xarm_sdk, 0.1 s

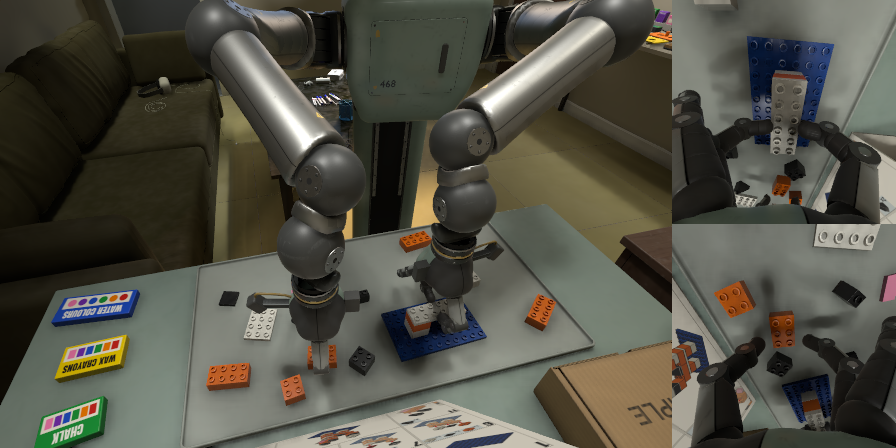R 639 -221 54, -5 0 -100, -100 -1 5, 43, tips 0 -32 145, 23 102 129, 0 29 146, -23 102 129. L 584 -25 52, 0 0 -100, 97 23 0, 25, tips 0 24 128, 23 -93 137, 0 -19 128, -23 -94 137. Base. Camera 937 -195 560, -76 1 -65, 4 100 -3
right.set_servo_cartesian([639.1, -220.9, 53.7, 177.0, 0.0, -89.2])
right.set_gripper_position(291)
right.move_thumb(0.0, -31.5, 145.0)
right.move_index(23.0, 102.2, 129.3)
right.move_middle(0.0, 29.4, 146.3)
right.move_ring(-23.0, 102.5, 129.4)
left.set_servo_cartesian([583.5, -25.0, 52.1, -179.8, -0.1, 103.2])
left.set_gripper_position(169)
left.move_thumb(0.0, 23.9, 128.0)
left.move_index(23.0, -93.3, 136.8)
left.move_middle(0.0, -18.8, 128.5)
left.move_ring(-23.0, -93.5, 136.8)
base.move(0.0, 0.0, 0.0)

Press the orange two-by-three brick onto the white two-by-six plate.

right.set_servo_cartesian([640.7, -221.6, 37.3, 177.1, 0.1, -89.2])
right.set_gripper_position(281)
right.move_thumb(0.0, -29.5, 145.0)
right.move_index(23.0, 102.1, 129.2)
right.move_middle(0.0, 28.4, 146.3)
right.move_ring(-23.0, 101.7, 129.8)
left.set_servo_cartesian([583.4, -24.8, 53.0, -179.7, -0.3, 103.1])
left.set_gripper_position(164)
left.move_thumb(0.0, 24.9, 128.0)
left.move_index(23.0, -93.2, 136.9)
left.move_middle(0.0, -18.8, 127.5)
left.move_ring(-23.0, -92.5, 136.8)
base.move(-0.1, 0.0, 0.0)
